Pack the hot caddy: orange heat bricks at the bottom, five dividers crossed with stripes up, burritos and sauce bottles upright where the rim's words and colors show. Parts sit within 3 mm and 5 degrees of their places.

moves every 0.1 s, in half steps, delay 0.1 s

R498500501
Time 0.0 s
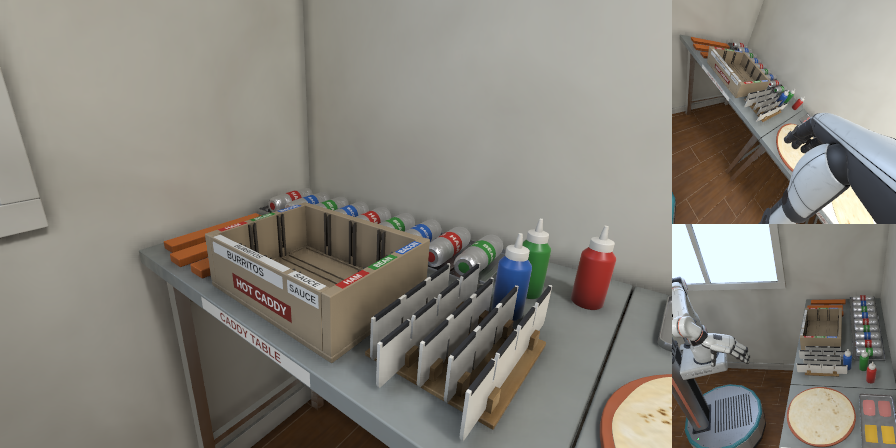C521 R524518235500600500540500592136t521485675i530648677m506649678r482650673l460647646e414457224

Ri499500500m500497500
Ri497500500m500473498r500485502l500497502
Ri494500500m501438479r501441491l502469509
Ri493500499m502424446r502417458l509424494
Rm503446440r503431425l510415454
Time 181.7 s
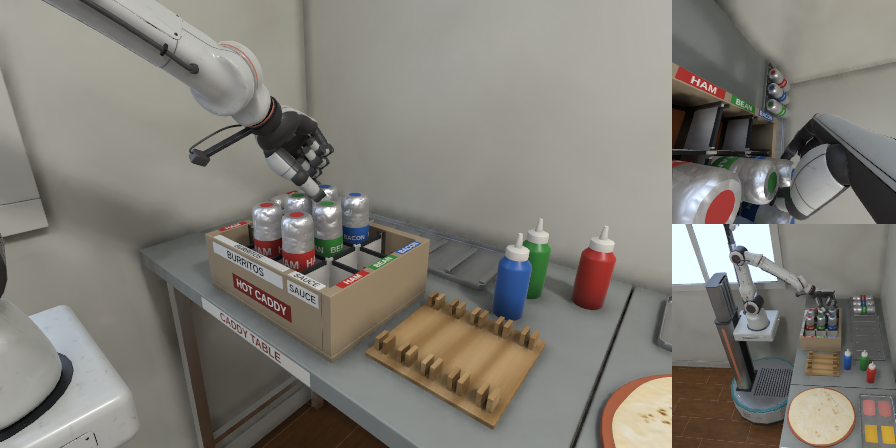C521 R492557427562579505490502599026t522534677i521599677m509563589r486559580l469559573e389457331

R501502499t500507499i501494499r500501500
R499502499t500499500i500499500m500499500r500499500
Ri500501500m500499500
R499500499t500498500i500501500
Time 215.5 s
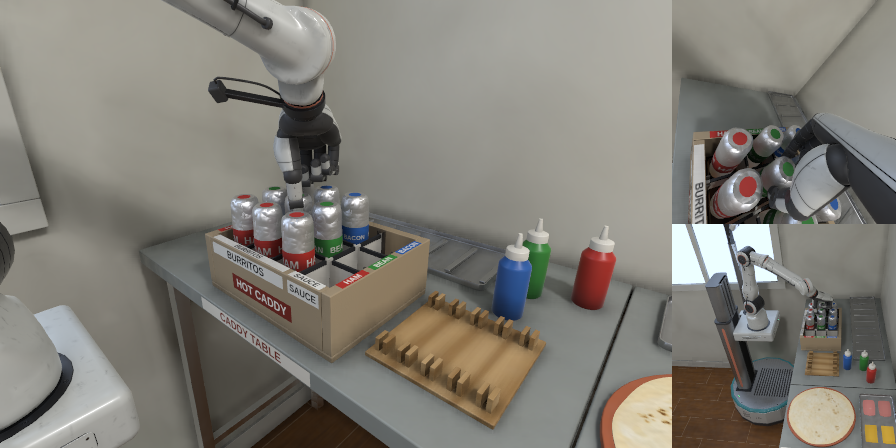C521 R481557415500600500498500600026t521533676i522600677m509562601r486557590l470556581e400457338

R500490500r500500496
R503490497m500500496r500501496l501501497
R503494494m500500496r500501496l500501497
R501500496
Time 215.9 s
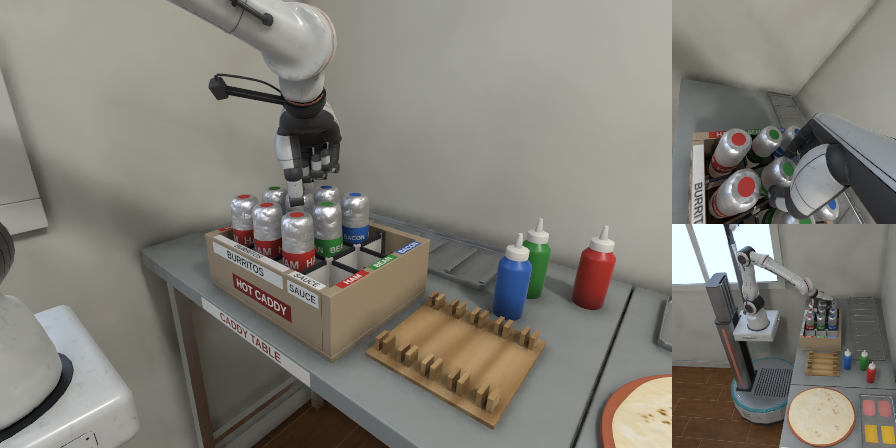C521 R481556414500600500498500600025t521534676i521600678m509562596r486558586l470557577e399457338

R501502499t501509498i501490498m500500497r500500497l500500498
R500502500t500504499i500496499m500500501r500500501l501500500
R499502499t500499500i500501500m500500502r500500502l501500502
Rt500499500
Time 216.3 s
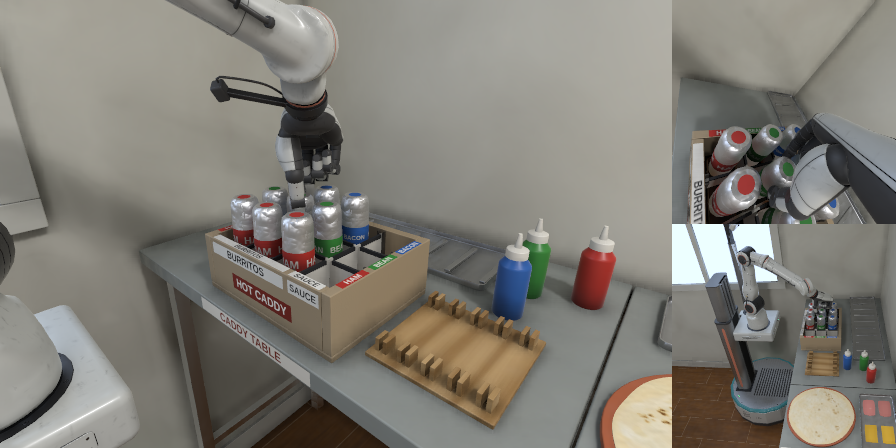C521 R482557414500600500498500600026t521533676i521600678m509562594r486558584l470558575e400457338

Rt500498500i500502500
Rt500498500i500502500
Rt500494500i500505500m500500502r500500501l500499501
Ri500505500m500500506r500500503l500498503
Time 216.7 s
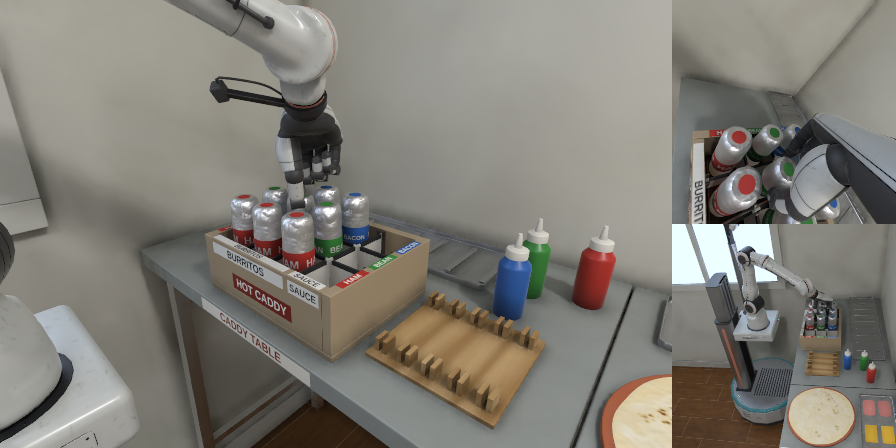C521 R481557414500600500498500600030t521531677i521603678m509562595r486558586l470558577e400457338

Ri500502500m500500507r499501505l500498505
R500488500m500500506r499501505l500499505
R500462500m500500504r500500503l500500502
R504438496t500506500i500497500m500500503r500499503l500500503
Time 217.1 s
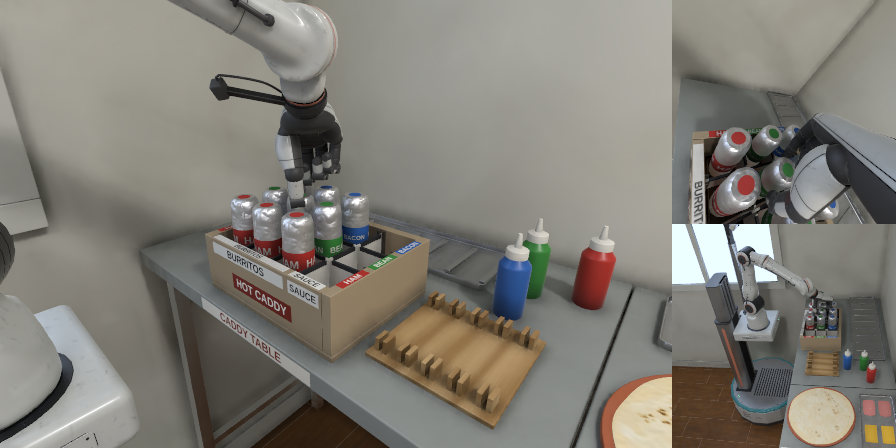C521 R481555414500600500498500600037t521526677i521606678m509561603r486558591l469556583e400457338

R517426492500504500500t500506500i500496500
R540438487500508500500i500496500r500499502
R573464477500512500500t500504500i500496500l501500500
R595492469499516501500i500496500
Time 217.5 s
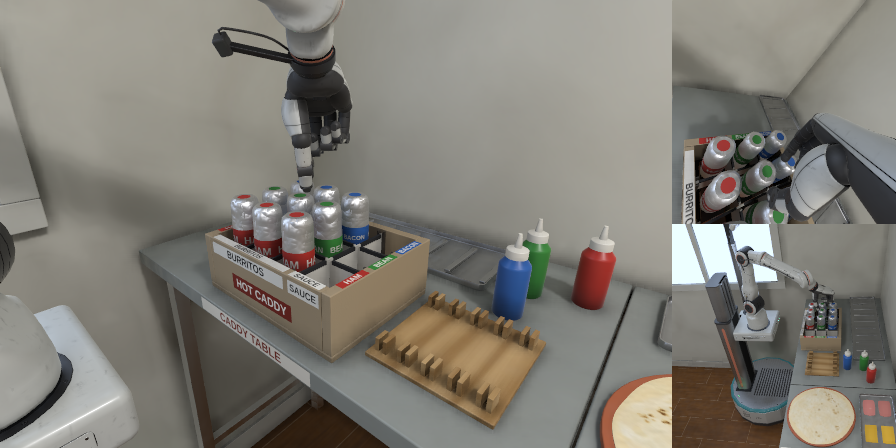C521 R488542412501600500502500600029t521532677i521603678m509561605r486557594l469556585e398457337

R607506466500518503500i500498500
R607510466500518500500t501500500
R607514464500518497500t501502500i500498500
R605516465500518497500t501507499i501493499m500500497r500501497l500500498
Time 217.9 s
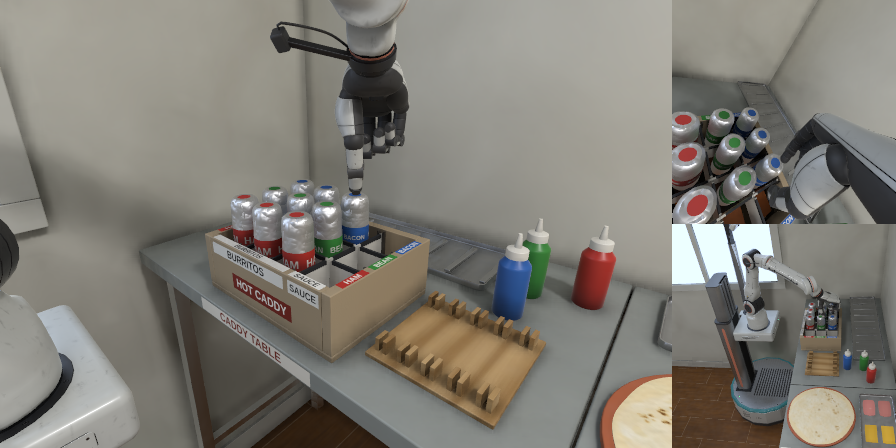C521 R510543405499600500515500599026t521534677i521600678m509561605r486557594l470556584e412459341

R605518465500518497500t499500500i500501500m499501500r500501500l500499500
R604518466500518497500t500498500i500501500r500500501l500500501
R604520466500518497500
R604520466500518497500m500500501
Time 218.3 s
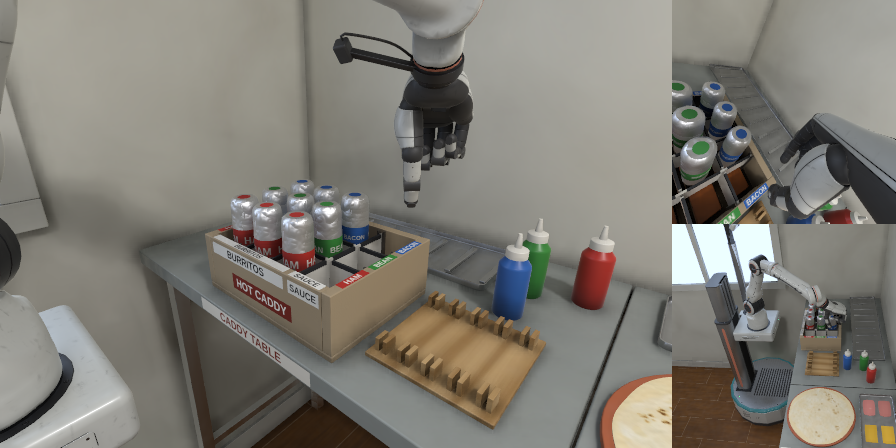C521 R533546398499600500528500596024t521535676i522599678m509562605r486557594l470555585e427464343

R604522466500518497500
R604520466499518496500
R602522468499518496500
R597520468500516497500
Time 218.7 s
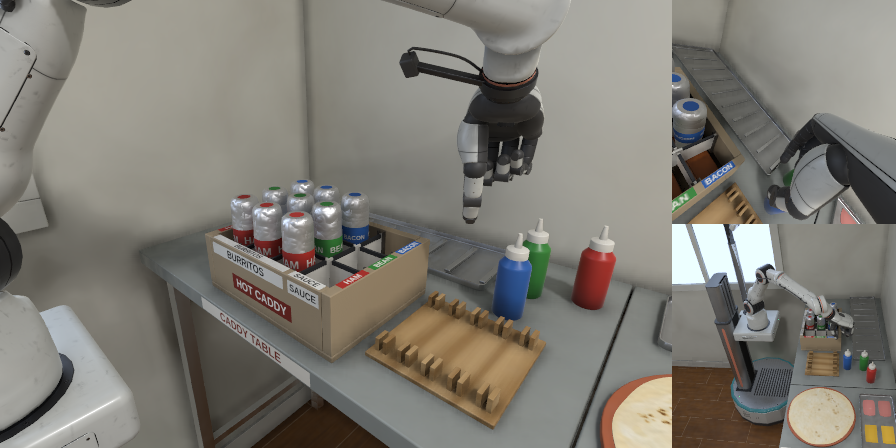C521 R555551391499600500540501592025t522534676i522599678m509562605r486557594l470556585e444473343

R580518473500514497500
R557514481500512494500
R526506492
hold
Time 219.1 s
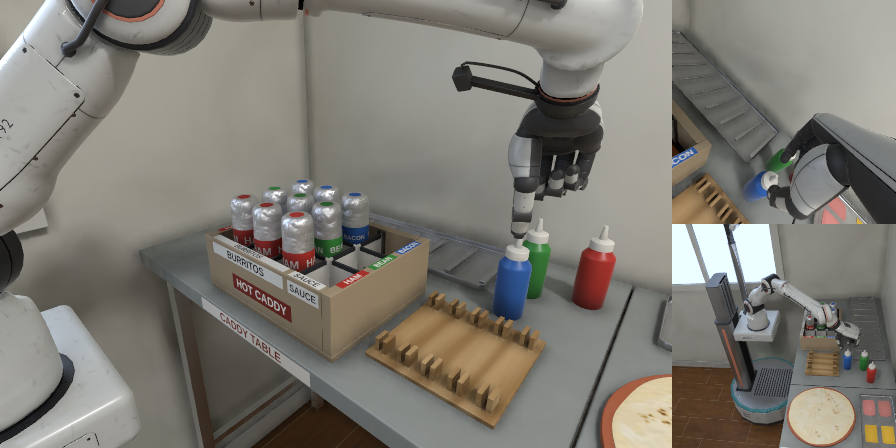C521 R571555385499600500549501587025t522534676i522599678m509562605r486557594l470556585e457484343

R499496501500500497500
hold
hold
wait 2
R496496501
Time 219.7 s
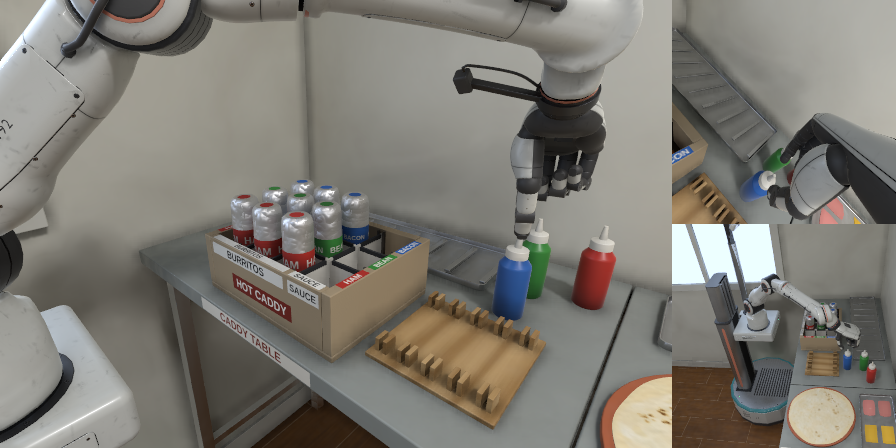C521 R571555385500600500549500587025t522534676i522599678m509562605r486557594l470556585e457484343

hold
R496496501
hold
hold
R497524497
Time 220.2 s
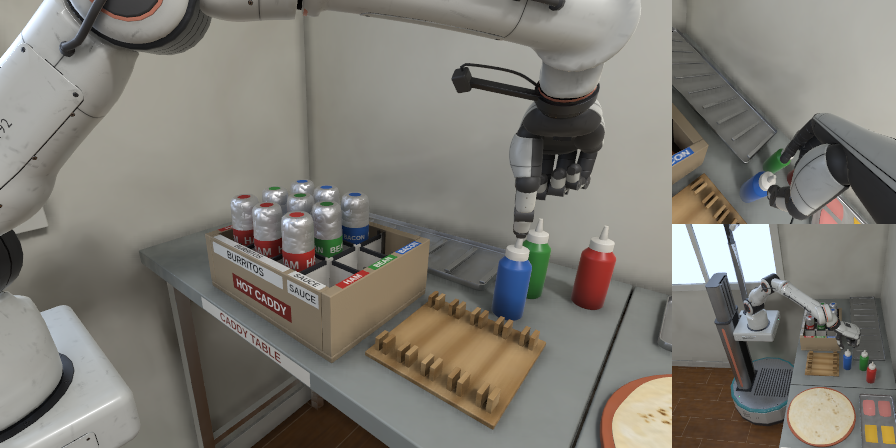C521 R571554386500600500549500587025t522534676i522599678m509562605r486557594l470556585e456484343

R497548497
R496560499
R497552500t500502500i499499500
R497530500t500504500i499497500
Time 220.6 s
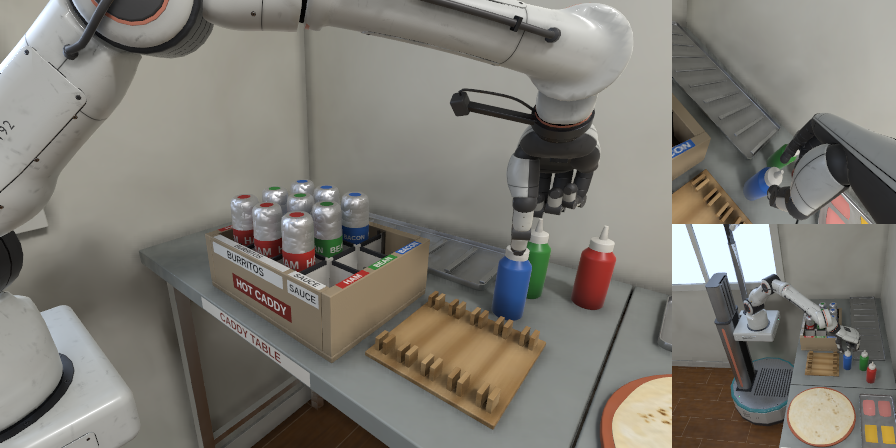C521 R571563386500600500549500587025t522534676i522599678m509562605r486557594l470556585e457485343

R497512500t500504500
Rt500504500i500496500
Rt500503500i500496500
Rt500503500i500496500
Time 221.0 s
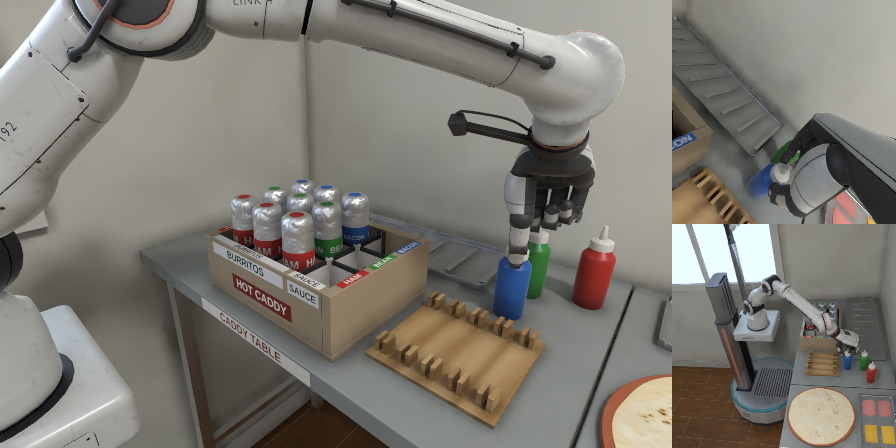C521 R571568386500600500549500587020t522539676i521597678m509562605r486557594l470556585e458485343

Rt500503500i500496500
Rt500499500i500496500
Ri500495500
Rt500505499i500496499m500500499r500500499l500500499
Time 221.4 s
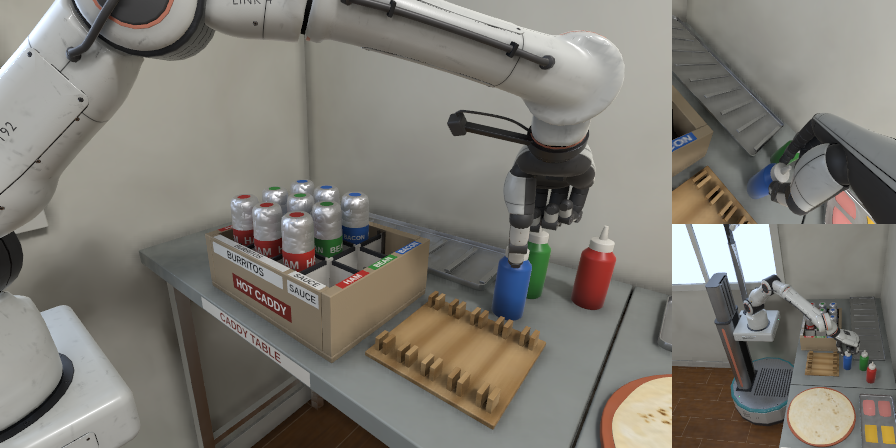C521 R571567386500600500549500587016t522540677i522593678m509562605r486557594l470556585e458485343

R497494500t500511497i501491497m500500496r500500496l501500496
R497470500t501516496i502487496m500500495
R494442500500498500500m500500495r500500496l501501496
R474418505500496500500m500500496r500500496l501501496
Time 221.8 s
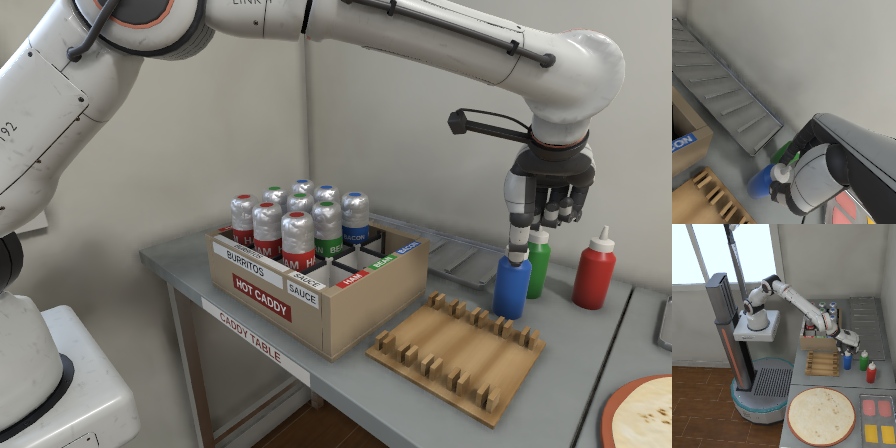C521 R571566386500600500549500587014t521542676i522591678m509562602r486557591l470556582e457485343

R452410511500492500500m500500496r500500496
R430412514500488500500m500500496r500501496l500501497
R418426513499486501500m500500496r500501496l500501497
R409438515499484501500m500500496r500501496l500501497
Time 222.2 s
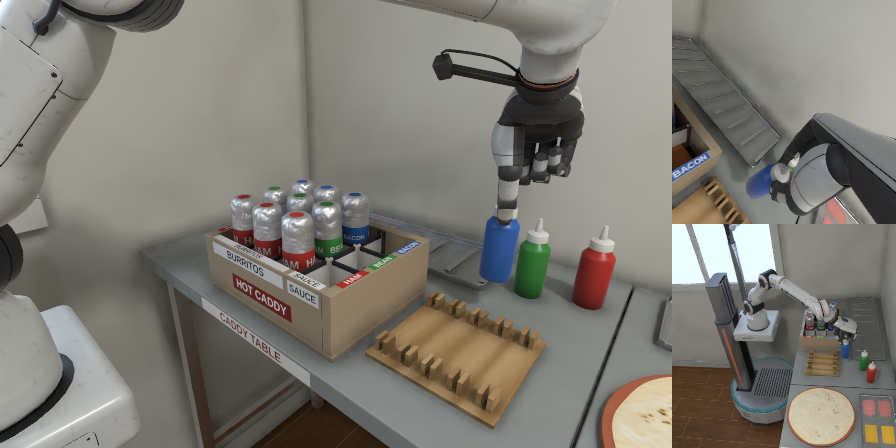C521 R562548388501600500544499590013t521542676i522591678m509562596r486557586l470557578e449477342

R404448518499484501500m500500496r499501496l500501497
R399458525500484503500m500500496l500501497
R399468531500484503500m500501497r499502498
R399478537500486503500
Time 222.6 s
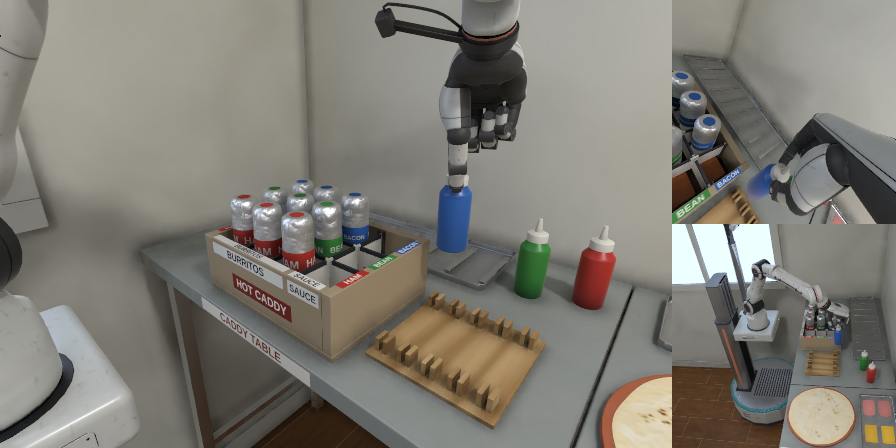C521 R543537392501600500533500594013t521542676i522591678m509562591r486558581l469559574e434467342

R403486541500488503500
R423498536500492503500t502514497m500501499r500502499l500501499
R447506526500494503500
R471508514
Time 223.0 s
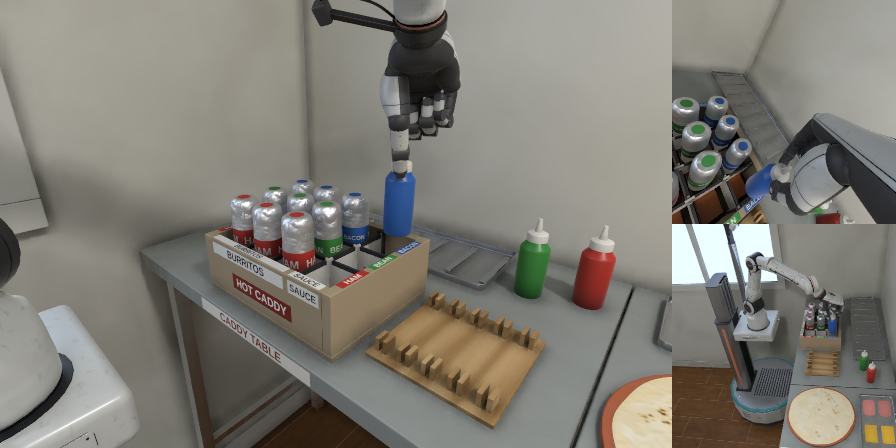C521 R523535400501600500525500597014t521542676i522591678m509564589r486560580l469559572e419461342

hold
hold
hold
hold
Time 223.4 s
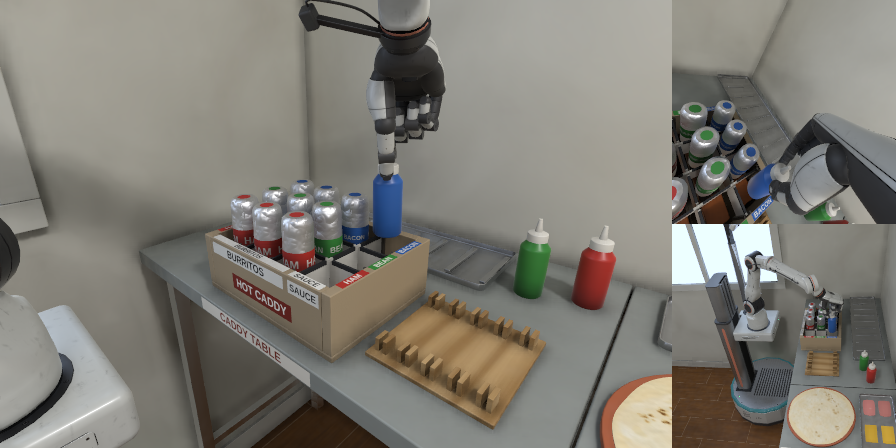C521 R520536402500600500524500597014t522542676i522591678m509564589r486561580l469560572e417461342

R499520499
R500548497
R500576497
R499582499
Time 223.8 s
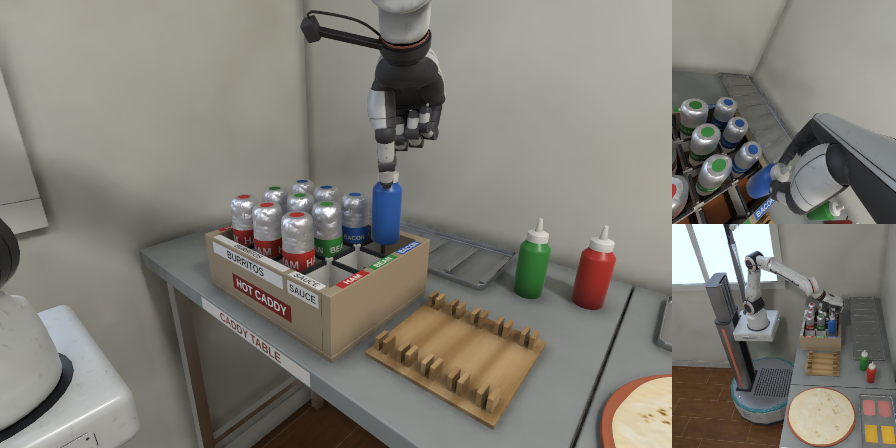C521 R520541402500600500524500597014t522542676i522591678m509564589r486561580l469560572e419461342

R496576499
R497560500t501510497i501490497
R499532499t500503499i500497499
R497510497t500499500i500501500
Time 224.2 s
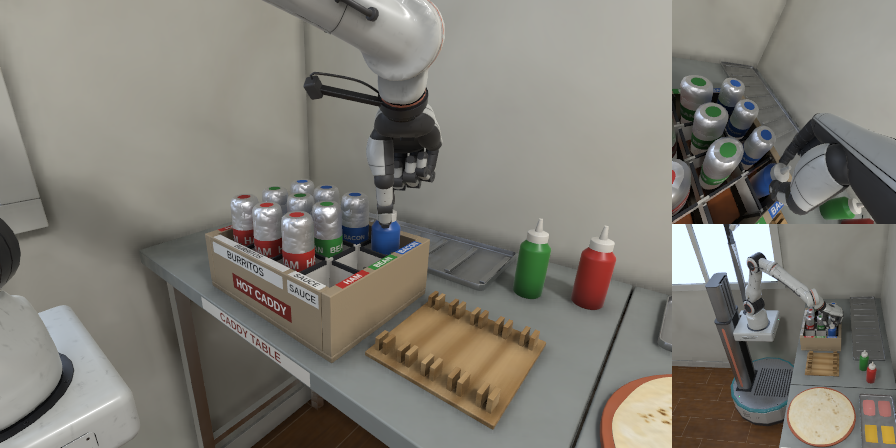C521 R520558402500600500524500597014t522542676i522591678m509564589r486561580l469560572e422462343

R499498499t500499500i500501500
Rt500498500i500502500
Rt500498500i500502500
Rt500494500i500505500m500499503r500499502l500499502
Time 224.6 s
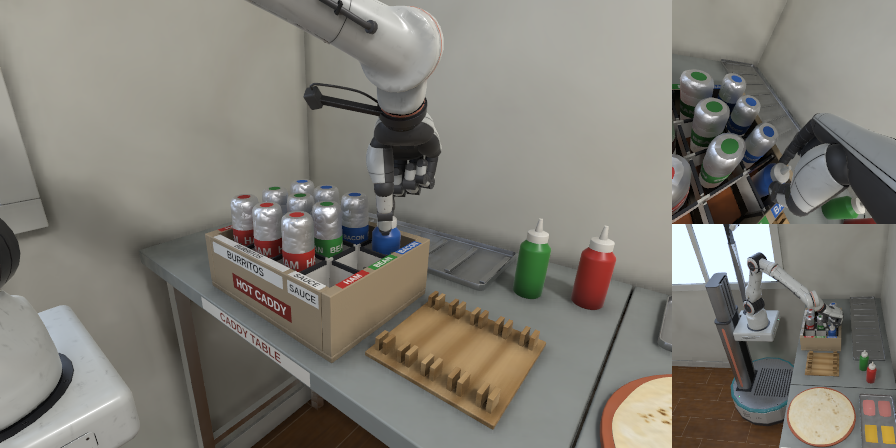C521 R520559402500600500524500597018t522540676i522594678m509564589r486561580l469560572e422462343

Rt500495500i500504500m500499508r500500505l501496504
Rm500499508r500499506l501497507
Rm500500509r500495506l502497506
Rm500502505r500496506l501499507
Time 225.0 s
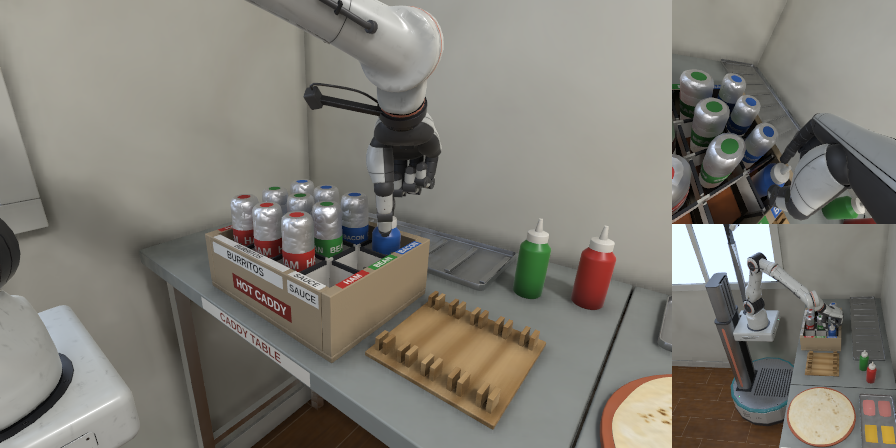C521 R520559402500600500524500597025t521535676i522598678m509563597r486560585l469556578e422462343

Rm500500503r500499506l501500505
Rm499500503r500501505
Rr500500503l500500502
Rm500500503r500500502
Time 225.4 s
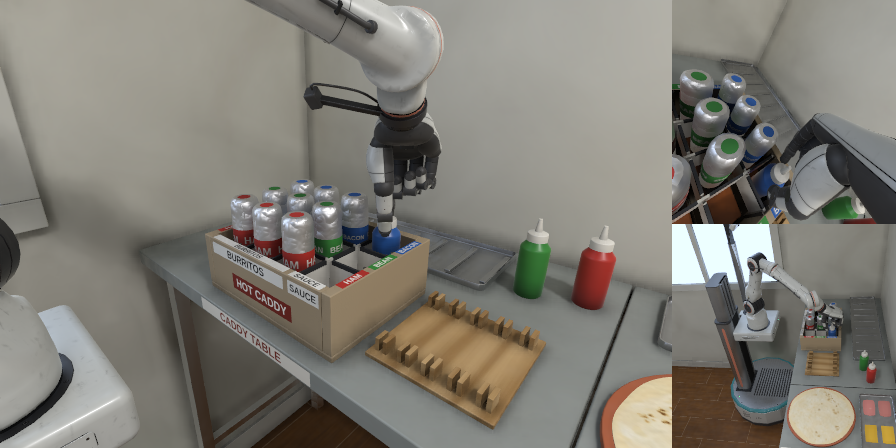C521 R520559402500600500524500597025t521534676i522598678m509563602r486557592l470556583e422462343

R506488497500502500500m500499502
R520466497500506500500m500499502
R544456499500516500500
R572462500500526500500m500500501
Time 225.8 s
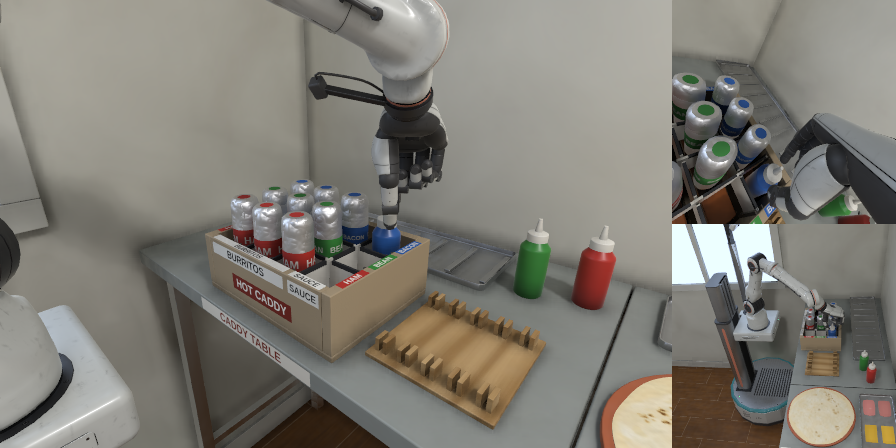C521 R523555402500600500527500596025t521534676i522599678m509562605r486557594l469555584e423462343

R593474499500532500500
R603484497500536500500
R605494499500536497500
R606500500501536496500
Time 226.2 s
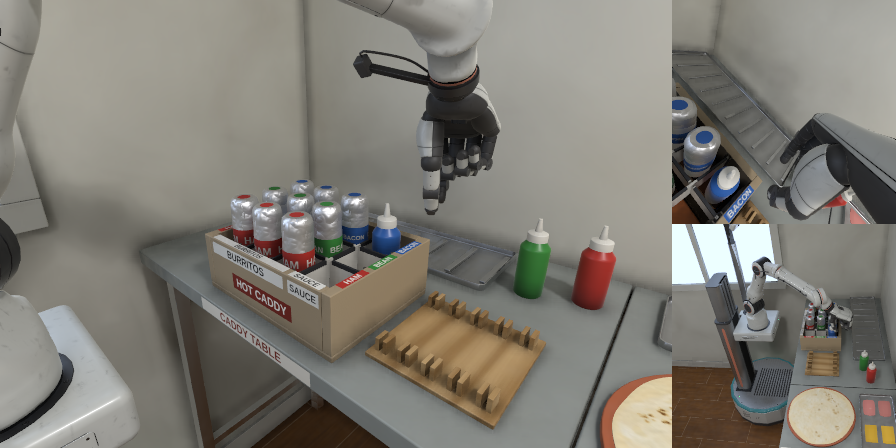C521 R544550401498600500550501587025t521534676i522599678m509562605r486557594l469555584e432467345

R605504499501536496500
R603506497499536496500
R603508500499536496500
R605512502500536494500
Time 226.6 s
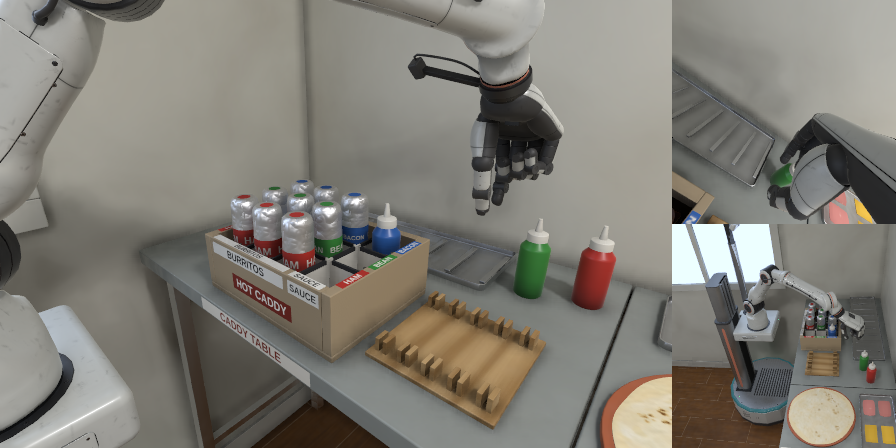C521 R567552401498600500571502571025t521534676i522599678m509562605r486557594l469555584e446476349

R595512500500532494500
R578510500499526496500
R550506499499518496500
R521502499
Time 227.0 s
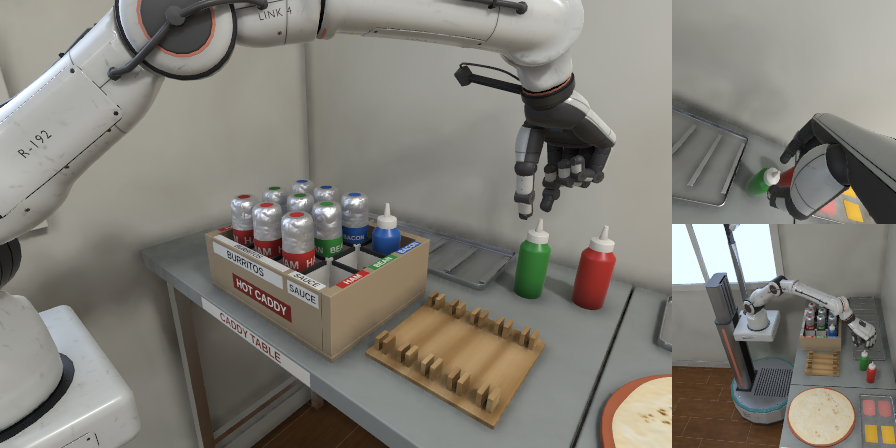C521 R586554401498600500584502553025t521534676i522599678m509562605r486557594l469555584e460490353

R503498500501502496500
hold
hold
R497522503499500499500
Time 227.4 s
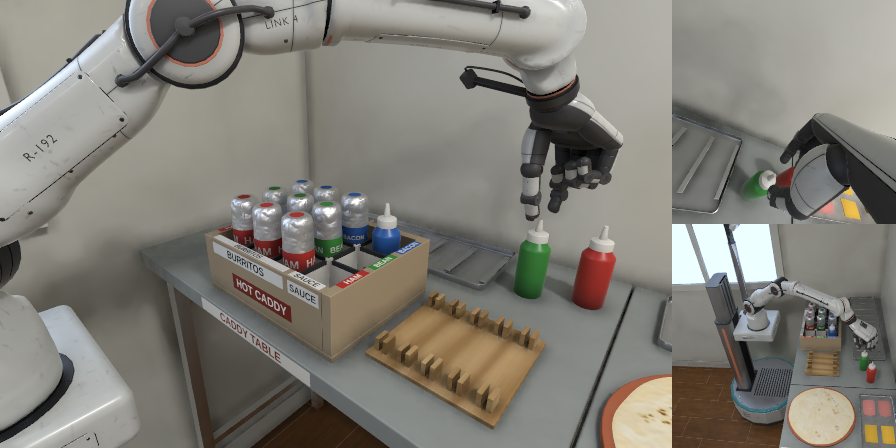C521 R587555401500600500586500552025t521534676i522599678m509562605r486557594l469555584e461492353

R497546503
R497558503499500499500
R497552500500500497500t500502500i499498500
R497532500t500504500i499496500
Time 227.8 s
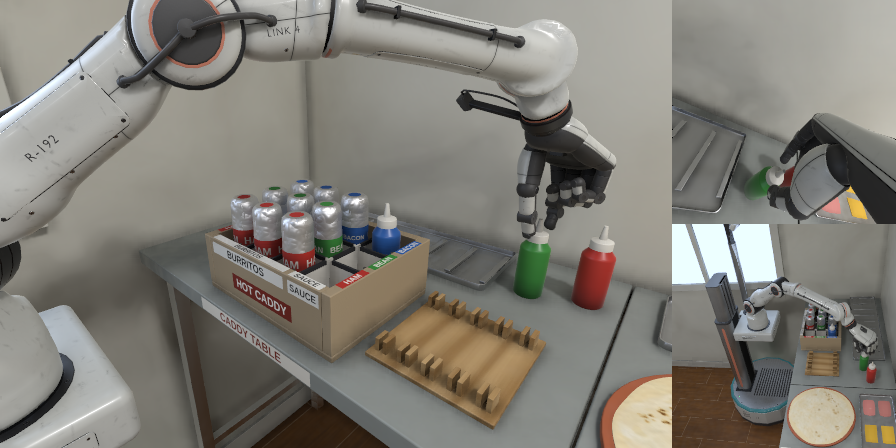C521 R587564402500600499586500552025t521534676i522599678m509562605r486557594l469555584e461492354

R497510500
Rt500503500i500495500
Rt500503500i500495500
Rt500503500i500495500
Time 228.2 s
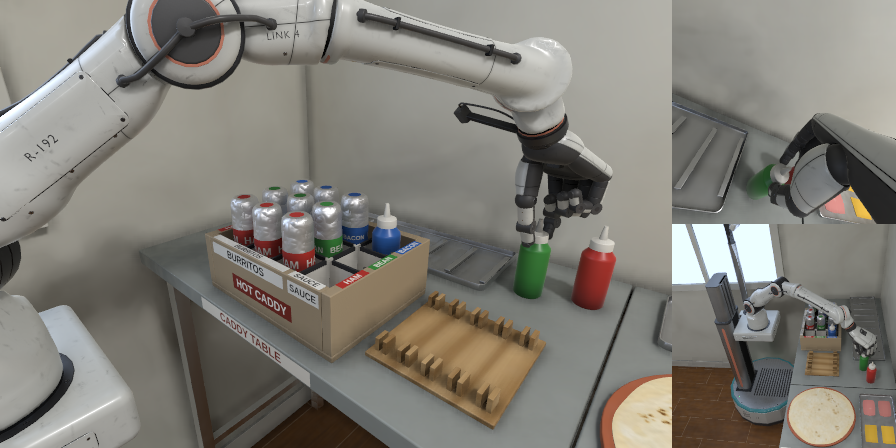C521 R587567402501600500586499552018t522539676i521594678m509562605r486557594l469555584e461492354

Rt499499500i500495500
Rt500501500i500498500
Rt500507499i501493498m500500498r500500498l501500498
R499494499t501514497i502488496m500499495r500500496l501501496
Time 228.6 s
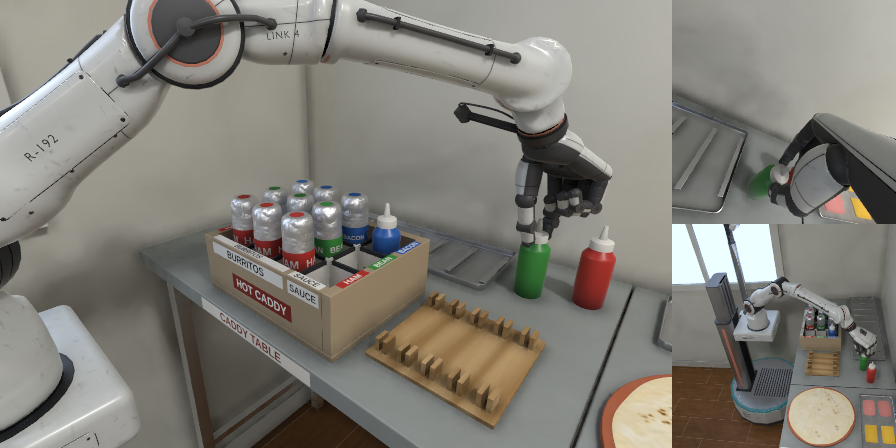C521 R587567402501600500586499552017t521539677i522591678m509562605r486557594l469555584e461492354

R496470499t501515496i502486496r500500496
R490442498t502516496i502486496m500500495r500500496l501501496
R466420494t501516496m500500495r500500496l501501497
R439420486500502500500r500500496l501501497
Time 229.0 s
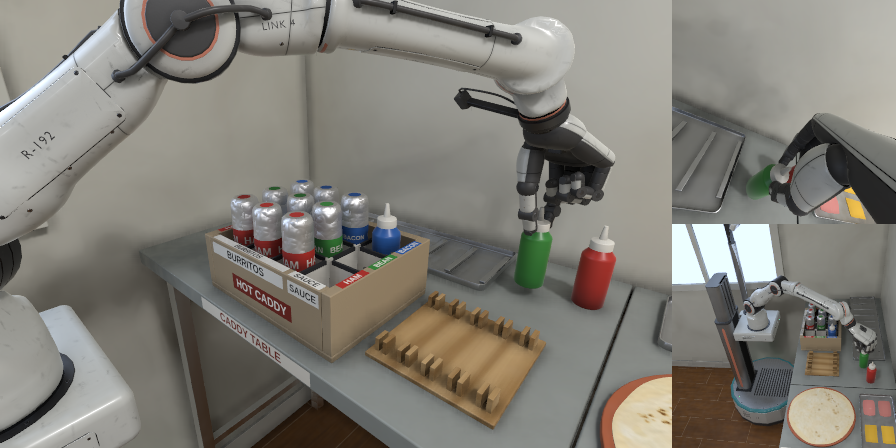C521 R586560402501600500586499552014t522541676i522590678m509562599r486557588l470557579e460490353

R418426479500504500500m500500496r500501496l500501497
R406440474m500500496r500501496l500501497
R401452470499502501500
R400458469500504503500m500500496r499501496l500501497
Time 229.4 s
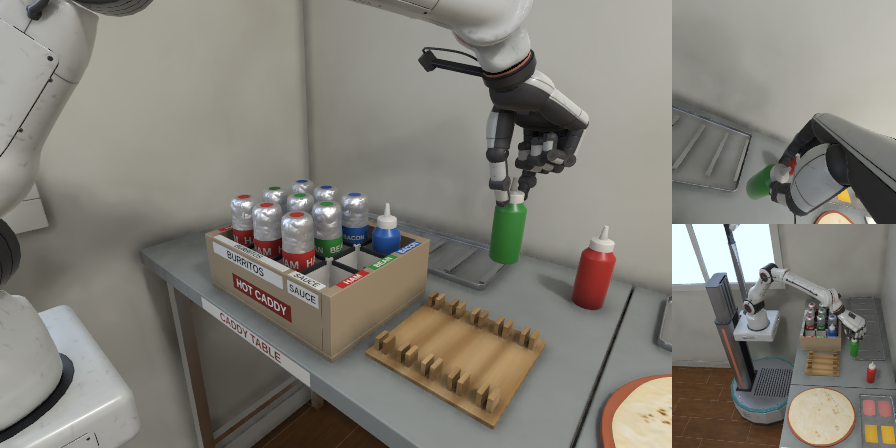C521 R569546397502600500587498550014t521541676i522590678m509562594r486558584l470558575e444474349

R399462467
R397468469499502504500t502515496m500501497r499502498l500501498
R393470473497504503500
R393474478m500502499r500502499
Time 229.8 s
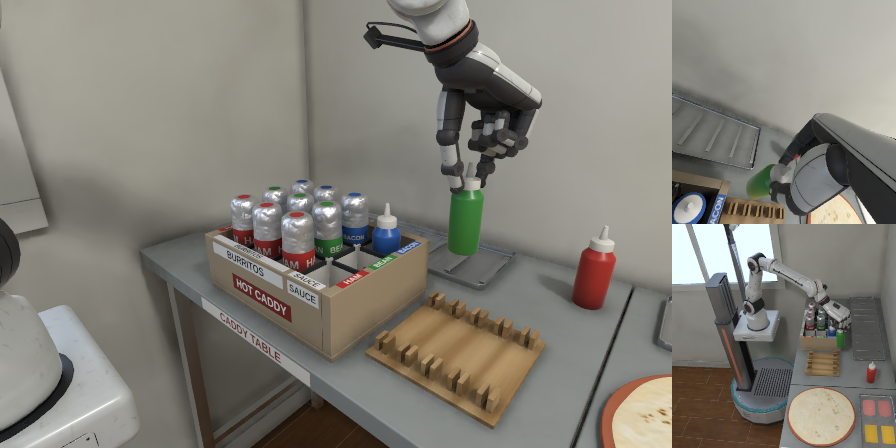C521 R547539390502600501588498547014t522541676i522590678m509562590r486559580l469559573e423462343

R390478484499502504500
R390484490499502504500
R391488497499502504500
R394494502499502504500
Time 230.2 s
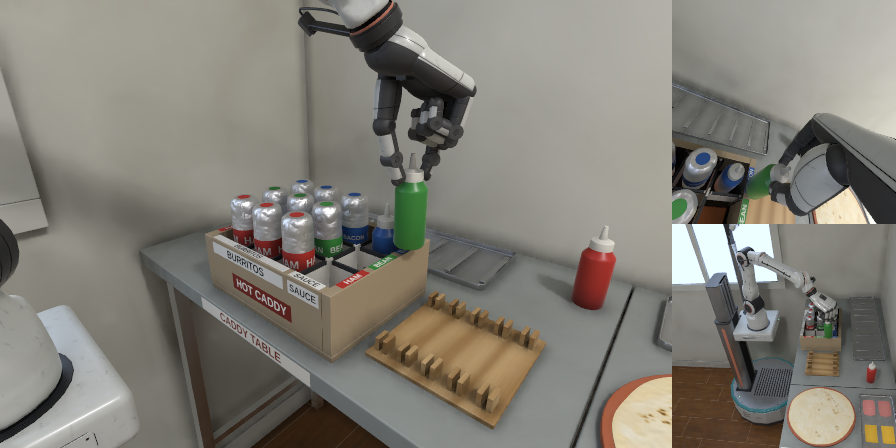C521 R524535388502600500589498545015t522541676i522590678m509564589r486560580l469559573e400457337

R415502504
R439508506
R470506504500500503500
hold
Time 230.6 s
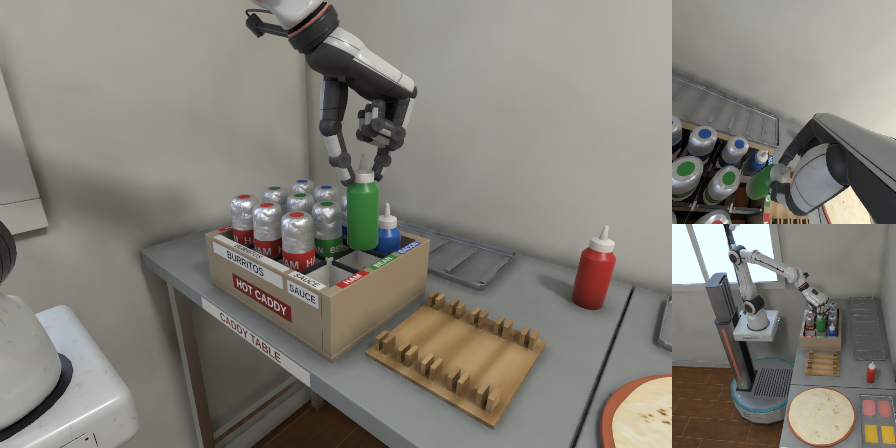C521 R508536389502600500590498544015t522541676i522590678m509564589r486560580l469559572e385457332

hold
hold
hold
hold
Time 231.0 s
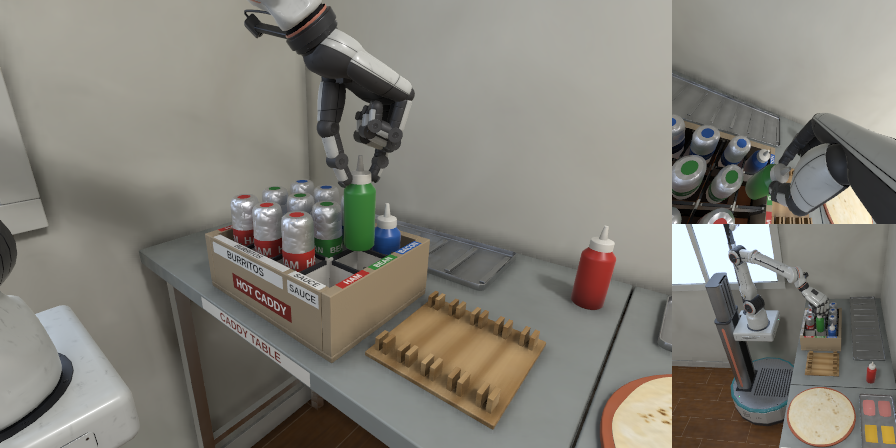C521 R508536389501600500590499544015t522541676i522590678m509564589r486560580l469559572e384458331

R500520497
R501544496
R501572496
R500584497
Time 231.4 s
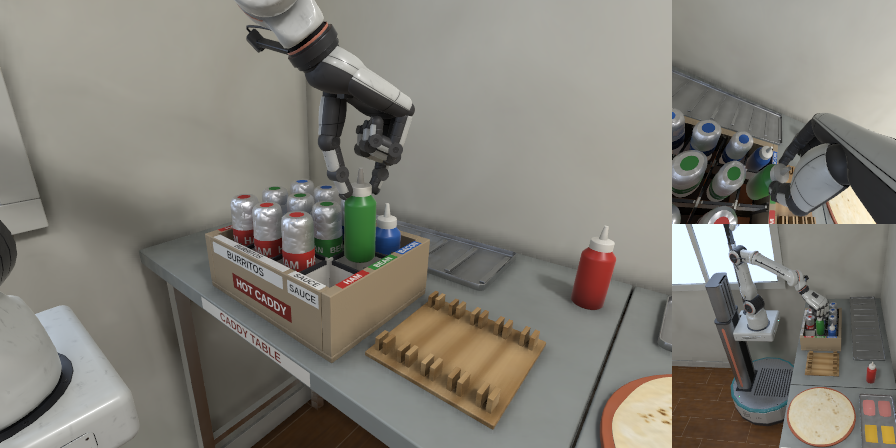C521 R508542389501600500590499544015t522541676i522590678m509564589r486560580l469559572e385457332

R499582499
R499566499t501511497i501489497
R499538499t500504499i500496499
R499512499t500499500i500501500
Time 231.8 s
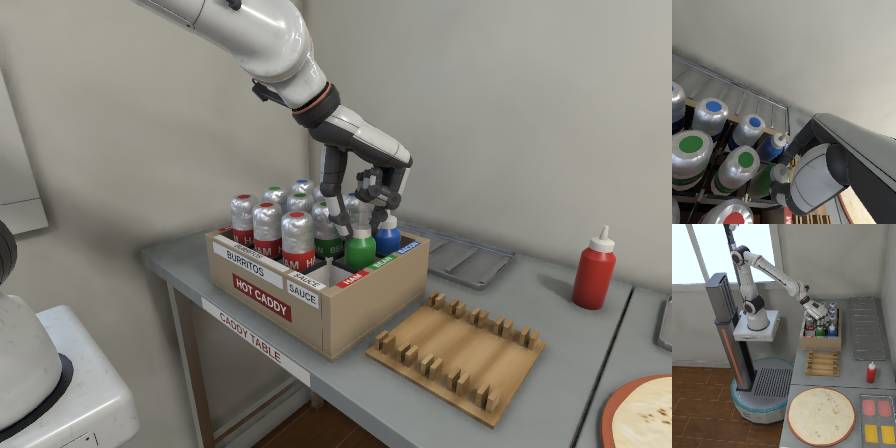C521 R508559388500600500590500544015t522540676i522590678m509564589r486560580l469559572e390457334

Rt500499500
R500500500t500498500i500502500
Rt500498500i500502500
Rt500495500i500506500m500499502r500499502l500499502
Rm500501505r500498506l500500504
